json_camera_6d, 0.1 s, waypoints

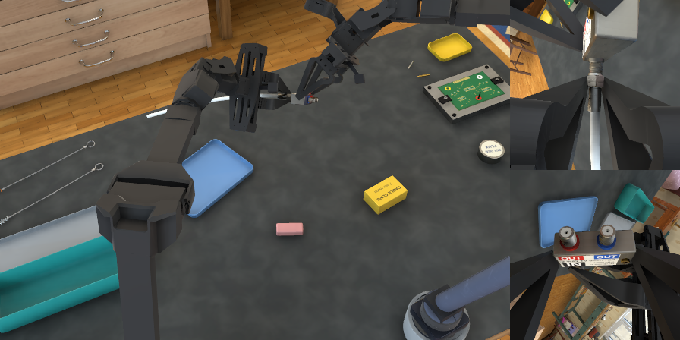R 88 -139 1133, -69 65 31, -29 14 -95, 54. L 53 -134 1161, 69 8 72, -14 99 3, 10. Camera 1007, -4 -63 -77
{"right": {"position": [0.088, -0.139, 1.133], "rotation": [0.659, 0.747, -0.092, -0.291, 0.140, -0.947], "gripper": 0.054}, "left": {"position": [0.053, -0.134, 1.161], "rotation": [0.711, 0.122, -0.692, -0.142, 0.989, 0.029], "gripper": 0.010}}

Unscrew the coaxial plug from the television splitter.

{"right": {"position": [0.086, -0.139, 1.133], "rotation": [0.692, 0.721, 0.030, -0.308, 0.331, -0.892], "gripper": 0.045}, "left": {"position": [0.053, -0.138, 1.162], "rotation": [0.721, 0.072, -0.690, -0.208, 0.971, -0.116], "gripper": 0.000}}
